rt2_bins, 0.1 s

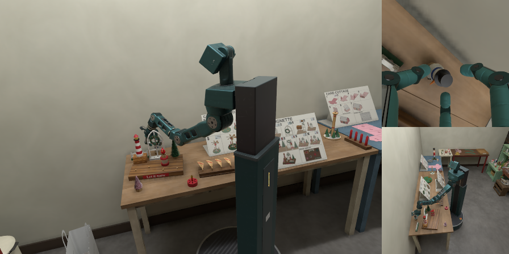R 723 -76 95, 28 -39 -88, -44 -86 24, 56, tips 0 -36 152, 31 18 152, -31 18 152. Base. Camera -535 863 783, 64 -68 -36, -75 -65 -10

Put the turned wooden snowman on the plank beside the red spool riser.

0 128 128 125 128 128 128 174 128 129 128 127 128 128 129 128 128 128 128 128
